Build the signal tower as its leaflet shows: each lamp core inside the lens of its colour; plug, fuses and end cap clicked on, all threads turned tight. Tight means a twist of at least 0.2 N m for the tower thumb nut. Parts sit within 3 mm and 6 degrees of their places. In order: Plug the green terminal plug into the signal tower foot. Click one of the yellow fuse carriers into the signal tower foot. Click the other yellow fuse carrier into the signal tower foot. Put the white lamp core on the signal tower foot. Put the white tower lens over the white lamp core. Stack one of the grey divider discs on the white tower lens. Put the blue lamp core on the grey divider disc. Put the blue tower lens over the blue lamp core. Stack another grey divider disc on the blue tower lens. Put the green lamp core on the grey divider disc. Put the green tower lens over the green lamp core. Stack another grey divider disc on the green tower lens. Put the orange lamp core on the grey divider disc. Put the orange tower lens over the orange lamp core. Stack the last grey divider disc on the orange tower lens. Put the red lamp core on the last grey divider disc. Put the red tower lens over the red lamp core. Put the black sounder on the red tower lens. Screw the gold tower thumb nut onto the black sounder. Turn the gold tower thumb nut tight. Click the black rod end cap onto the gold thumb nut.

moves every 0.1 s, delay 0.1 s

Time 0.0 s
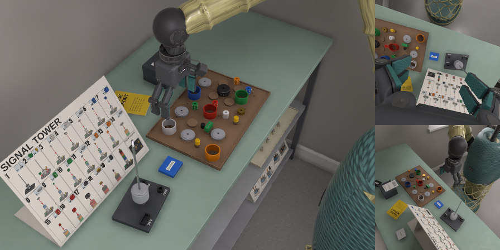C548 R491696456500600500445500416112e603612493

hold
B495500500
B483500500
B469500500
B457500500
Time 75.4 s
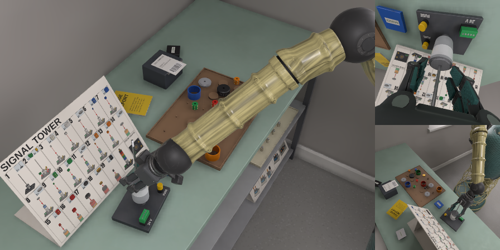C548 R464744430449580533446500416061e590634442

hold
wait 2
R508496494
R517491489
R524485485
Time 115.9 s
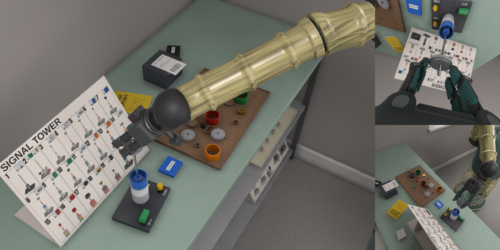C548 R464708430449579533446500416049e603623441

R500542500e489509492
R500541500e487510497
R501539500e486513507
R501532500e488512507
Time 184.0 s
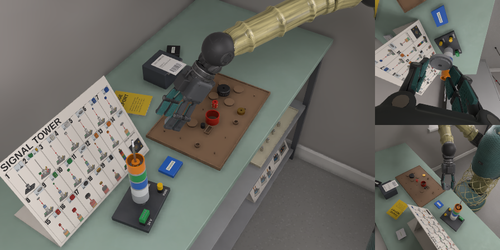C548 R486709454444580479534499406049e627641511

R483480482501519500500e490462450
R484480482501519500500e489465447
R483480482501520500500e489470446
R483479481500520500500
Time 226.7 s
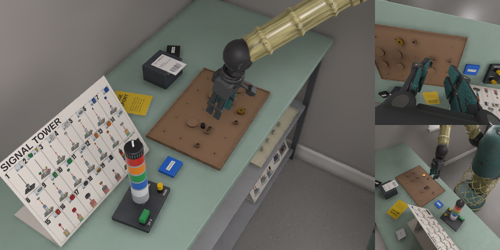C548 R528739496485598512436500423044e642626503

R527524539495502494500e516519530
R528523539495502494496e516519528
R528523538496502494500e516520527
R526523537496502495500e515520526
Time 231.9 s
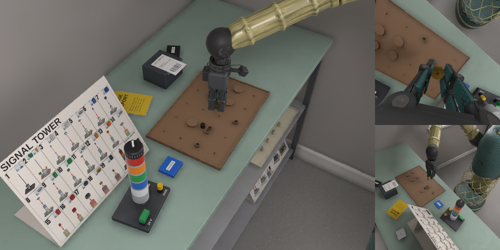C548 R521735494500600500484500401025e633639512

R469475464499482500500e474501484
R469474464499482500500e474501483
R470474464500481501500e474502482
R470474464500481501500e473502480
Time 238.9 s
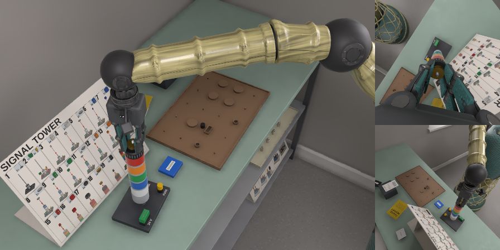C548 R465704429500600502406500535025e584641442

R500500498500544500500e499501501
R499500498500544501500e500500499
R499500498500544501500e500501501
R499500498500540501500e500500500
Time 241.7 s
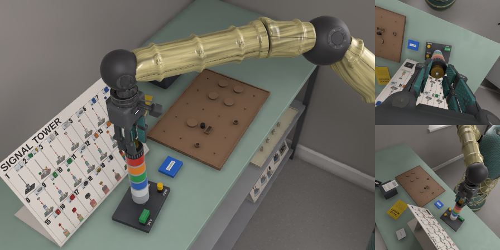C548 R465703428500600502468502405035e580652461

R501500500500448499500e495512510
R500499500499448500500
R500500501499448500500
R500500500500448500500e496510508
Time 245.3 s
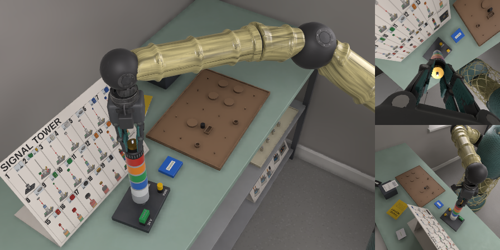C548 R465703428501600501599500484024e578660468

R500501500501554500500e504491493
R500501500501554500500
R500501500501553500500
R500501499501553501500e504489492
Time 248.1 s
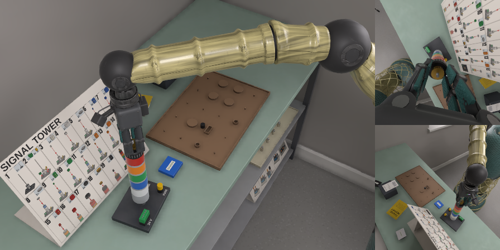C548 R465704428501600501466499594034e584641441

R500500500500497500500
R500500500500490500500
R500500500500479500500
R500499500500463500500
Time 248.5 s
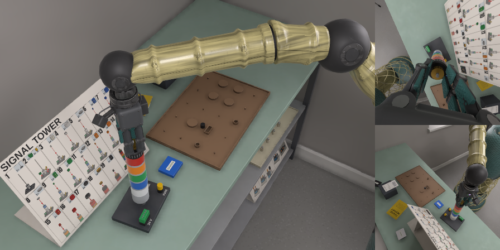C548 R465704428501600501451499587034e584641443

R500499500500452500500e498507517
R500499500499448500500
R500500500499448500500
R500500500500448500500e497508516
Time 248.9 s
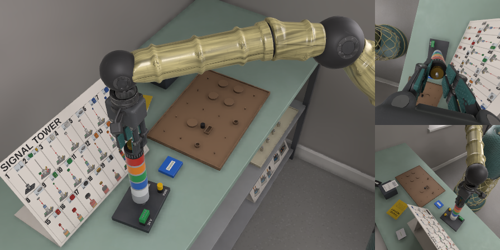C548 R465704429500600501405500530034e583644450

R500499499500448499500
R500500500500448499500
R500500501499448500500e497509516
R501500500499448500500
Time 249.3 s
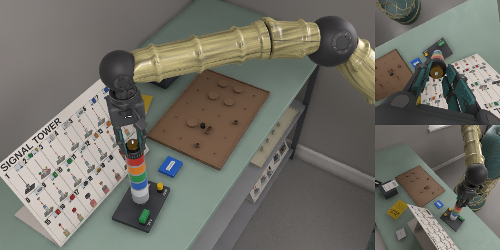C548 R465704428500600501412501453034e582648456

R500500500500447500500e496511514
R500500500500447500500
R500500500500448499500
R501499500500448499500e495511510
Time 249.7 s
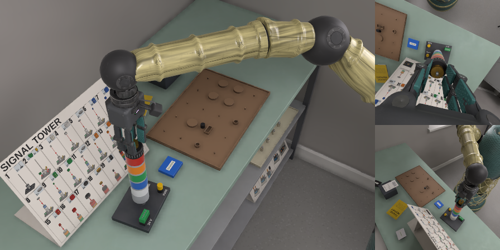C548 R465704428500600501472502404034e580652461

R500500499500448500500
R500500500500448500500
R500500500500447499500e496512507
R500499500500448499500
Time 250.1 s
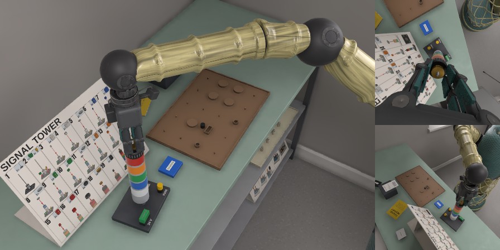C548 R465703428500600502549501413034e579657465

R500501500499448500500e496511509
R500500500499448500500
R500500500500448500500e496511506
R500500500500448500500
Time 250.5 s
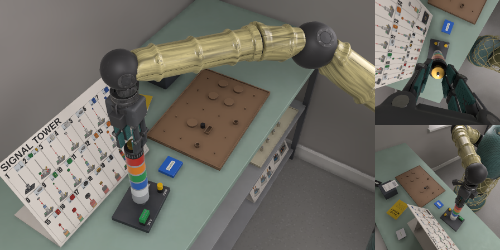C548 R465704428500600501596500474034e577661468

R500500500500447500500e496510506
R501499500500447500500
R501500500500448499500e496510504
R500500500500448499500
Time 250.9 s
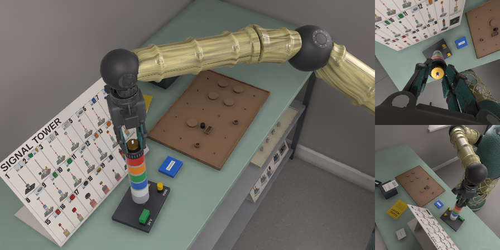C548 R465704428501600501586499551034e576666471

R499500500500448500500e497509504
R500500500500448500500
R501500500500448500500e496508503
R500500499500447500500
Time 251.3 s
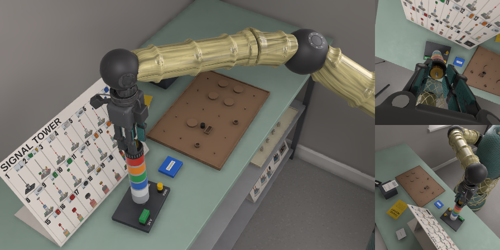C548 R465703428500600502524498597034e574669472

R500501499500456499500
R500500500500476499500
Re499504501
hold
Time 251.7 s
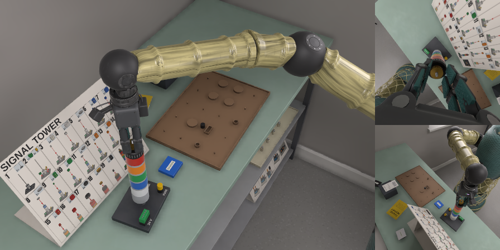C548 R465704428501600502483498599034e574671472

R500500500500500500466
hold
hold
hold
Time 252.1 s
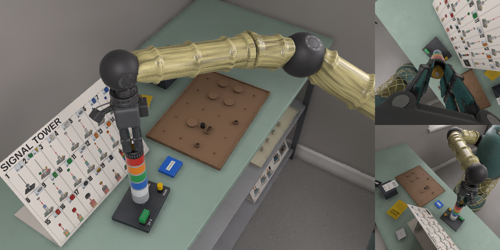C548 R465704428501600502483499598025e574671472

R500499501500509501500
R500499501500529501500
R499499501500545500500
R499500501500551500500
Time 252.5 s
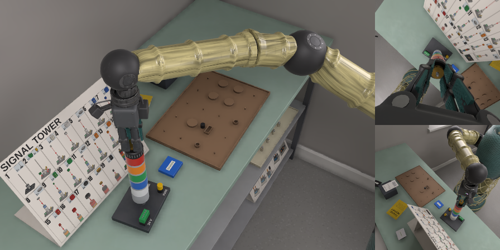C548 R465704428501600501520499598024e575669472

R499500500501551500500
R499500500501552500500e503490494
R499500500501552501500
R499500500501552501500e503491496
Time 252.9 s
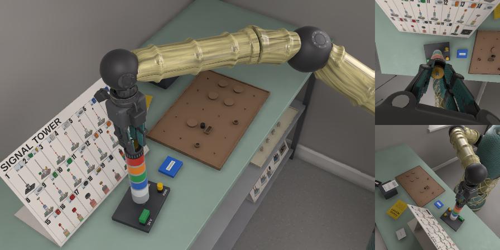C548 R465704428501600501583499556024e576664470

R499500500501552500500
R499500500501553500500
R499500500501554500500e503491493
R499500500501554500500
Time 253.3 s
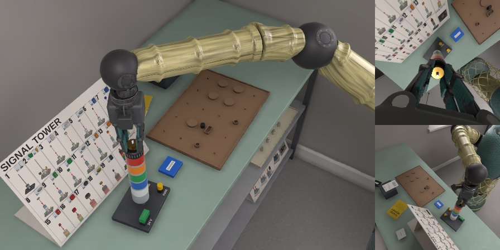C548 R465704428501600501598499481024e577660467

R499500500500555501500e504490494
R499500500501555501500
R499500500501555500500e504490491
R499500500501555500500
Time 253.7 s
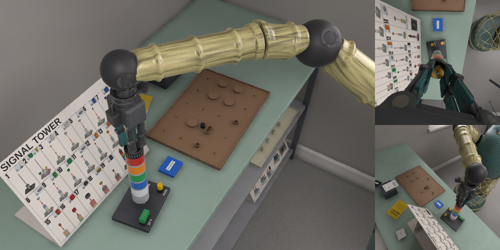C548 R465704428501600501553500415024e579656464

R499500500501554501500e504489491
R499500499501554501500
R499500499501555500500
R499501499501555500500e503490488
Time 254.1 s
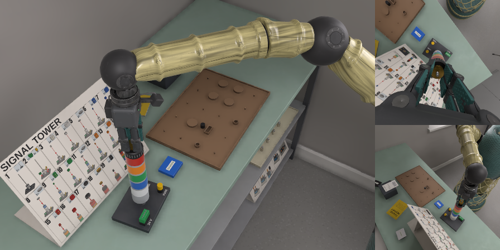C548 R465704428501600501475501403024e581651459

R499501499501554500500
R499501499501554500500
R499501499501554500500e503492486
R499501499501554500500
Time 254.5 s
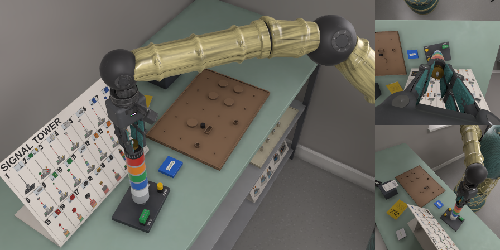C548 R465704428501600501412501452024e582647454

R499501499501555500500
R499501499501555500500e503492483
R499501499501554500500
R499502499501554501500
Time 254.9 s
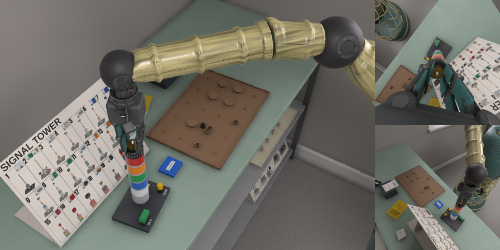C548 R465704429501600501405501531024e583643447

R499502499501554501500e503493483
R499502499501550500500e501496487
R499502499501547500500e501498494
R499502499501536500500
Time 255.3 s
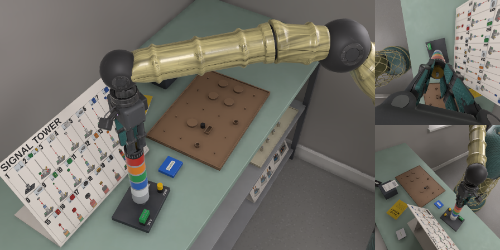C548 R465703429501600501453499588024e584641442

R499502499500517500500
hold
hold
R499502499500500500510
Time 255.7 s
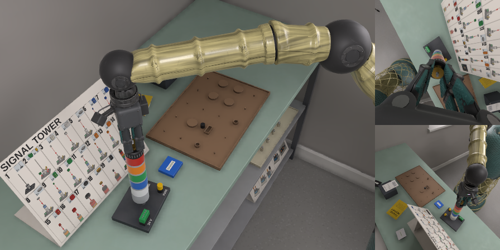C548 R465703429501600501467499594024e584641441

hold
hold
hold
R501499500500498501500
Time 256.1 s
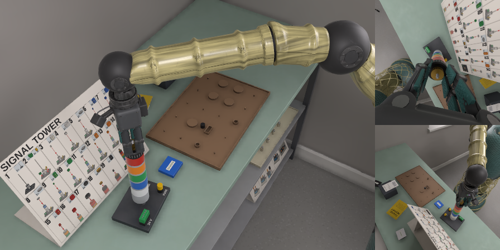C548 R465704428501600501467499594034e584641441

R501499500500492501500
R500499500500483500500e499503509
R500500500500468499500
R500500500500455499500
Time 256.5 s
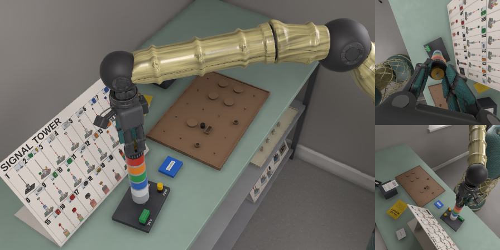C548 R465704428501600502442499582034e584642444

R500499500499449500500e498507518
R500499500499448500500
R500501501500447500500e497509518
R500500500500447500500
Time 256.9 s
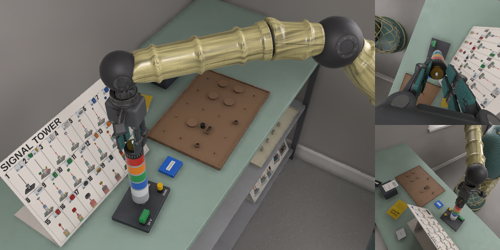C548 R465704428500600502401500516034e583645451

R501500499499448499500
R500499500500448499500e496511514
R500500500500448500500
R500500500499448500500
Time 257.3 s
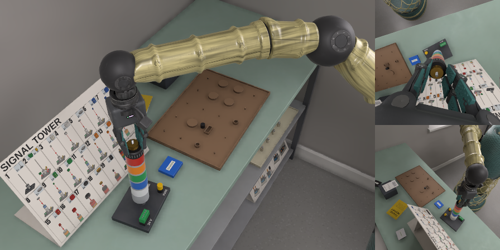C548 R465704428500600502419501441034e581649457

R501499500499448499500e496511512
R500500500500447500500
R499501500500448500500
R500500500500448500500e496511510
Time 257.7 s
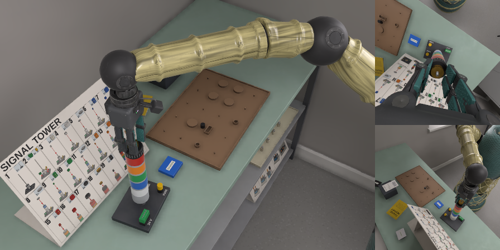C548 R465704428500600501485501401034e580653462

R501499500500448500500
R501500501500448499500e496512509
R500500500500447499500
R499500499500447500500
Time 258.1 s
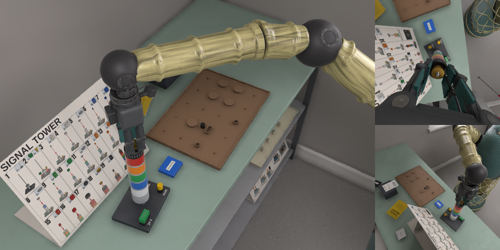C548 R465704428501600501561501420034e578658466

R500500499500448500500e496511508
R501499500500448500500
R500500501500448499500
R500500500500447499500e496510505
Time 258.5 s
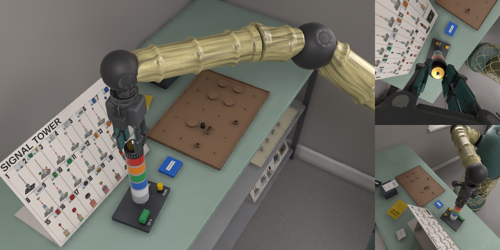C548 R465704429501600502599500487034e577662468

R500500499499448500500
R500500501499448500500e497510506
R501500501500448500500
R500500499500447500500e496510504
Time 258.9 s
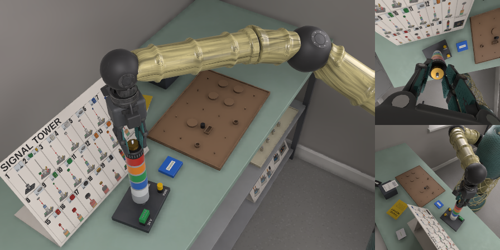C548 R465704429500600501578499562034e576666471

R500500499500447499500
R500500500500448499500e496509502
R500499500500448500500
R500500500500451500500e498508503
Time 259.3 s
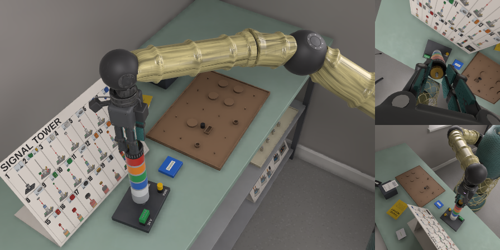C548 R465704428501600501510499599034e574670472

R500500500500470500500
R500501500500490500500
hold
R501499499500500500466
